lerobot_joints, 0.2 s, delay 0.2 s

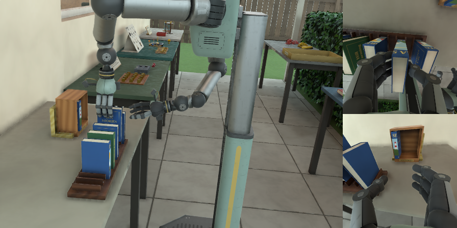R joints -16 22 -67 100 56 -1 100, 376 -25 109, 95 21 -25, 21 -98 -1, 55, tips 0 -37 145, 23 36 147, 0 36 147, -23 36 147. L joints 95 37 -121 114 -63 -7 -102, 442 188 187, 0 1 -100, 6 -100 -1, 22, tips 0 20 144, 23 -20 146, 0 -20 146, -23 -20 146. Torso joints 921. Base. Camera 62 1460 682, 8 -93 -35, -99 -11 6
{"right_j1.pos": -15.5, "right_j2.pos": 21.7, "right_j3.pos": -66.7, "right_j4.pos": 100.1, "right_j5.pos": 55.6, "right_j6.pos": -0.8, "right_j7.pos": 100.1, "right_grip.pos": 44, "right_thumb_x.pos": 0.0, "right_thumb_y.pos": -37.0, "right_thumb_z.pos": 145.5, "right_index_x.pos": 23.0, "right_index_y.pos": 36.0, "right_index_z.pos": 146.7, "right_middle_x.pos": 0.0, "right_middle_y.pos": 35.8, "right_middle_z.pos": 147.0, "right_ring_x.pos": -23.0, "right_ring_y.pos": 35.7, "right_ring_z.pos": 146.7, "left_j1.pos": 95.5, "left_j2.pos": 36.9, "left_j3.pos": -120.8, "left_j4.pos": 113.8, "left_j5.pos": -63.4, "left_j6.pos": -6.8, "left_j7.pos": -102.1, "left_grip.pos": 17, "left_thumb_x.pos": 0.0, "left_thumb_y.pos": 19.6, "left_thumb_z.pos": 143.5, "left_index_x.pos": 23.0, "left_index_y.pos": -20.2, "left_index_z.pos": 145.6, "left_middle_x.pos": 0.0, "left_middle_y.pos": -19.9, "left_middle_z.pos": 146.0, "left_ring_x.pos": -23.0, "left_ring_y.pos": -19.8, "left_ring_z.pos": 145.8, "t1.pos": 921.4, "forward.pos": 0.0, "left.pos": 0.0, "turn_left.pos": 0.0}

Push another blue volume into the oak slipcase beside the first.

{"right_j1.pos": -15.5, "right_j2.pos": 21.6, "right_j3.pos": -66.7, "right_j4.pos": 99.7, "right_j5.pos": 55.5, "right_j6.pos": -0.6, "right_j7.pos": 100.4, "right_grip.pos": 44, "right_thumb_x.pos": 0.0, "right_thumb_y.pos": -37.0, "right_thumb_z.pos": 145.3, "right_index_x.pos": 23.0, "right_index_y.pos": 36.7, "right_index_z.pos": 146.8, "right_middle_x.pos": 0.0, "right_middle_y.pos": 36.0, "right_middle_z.pos": 147.0, "right_ring_x.pos": -23.0, "right_ring_y.pos": 35.3, "right_ring_z.pos": 146.8, "left_j1.pos": 100.5, "left_j2.pos": 37.1, "left_j3.pos": -119.7, "left_j4.pos": 114.8, "left_j5.pos": -66.0, "left_j6.pos": -1.9, "left_j7.pos": -101.3, "left_grip.pos": 6, "left_thumb_x.pos": 0.0, "left_thumb_y.pos": -5.8, "left_thumb_z.pos": 131.2, "left_index_x.pos": 23.0, "left_index_y.pos": -5.5, "left_index_z.pos": 140.6, "left_middle_x.pos": 0.0, "left_middle_y.pos": -4.2, "left_middle_z.pos": 140.8, "left_ring_x.pos": -23.0, "left_ring_y.pos": -5.0, "left_ring_z.pos": 140.7, "t1.pos": 923.2, "forward.pos": 0.0, "left.pos": 0.0, "turn_left.pos": 0.0}
